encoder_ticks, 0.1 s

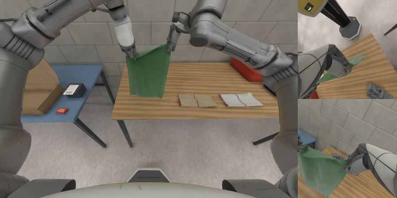R joints 75 55 -46 122 56 -83 75, 659 -100 411, 18 23 -96, 97 10 21, 0, tips 17 43 135, 26 54 136, 4 53 135, -11 51 131. L joints 89 48 -50 103 104 -99 -94, 646 98 401, 63 -7 -77, 76 25 60, 0, tips 18 -48 132, 19 -64 136, 6 -60 135, -11 -55 131. Torso joints 725. Base. Head 0 49. Camera 135 0 621, 66 0 -75, 0 -100 0
2896,2674,1521,3440,2684,1100,2906,0,17,43,135,26,54,136,4,53,135,-11,51,131,3061,2600,1475,3218,3229,919,973,0,18,-48,132,19,-64,136,6,-60,135,-11,-55,131,725,0,0,2048,2049,2601

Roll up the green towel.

2896,2674,1521,3440,2684,1100,2906,0,22,80,116,20,33,126,6,43,130,-11,52,132,3061,2599,1475,3218,3229,918,973,0,21,-74,118,21,-41,126,6,-50,130,-11,-56,131,725,0,0,2048,2048,2601
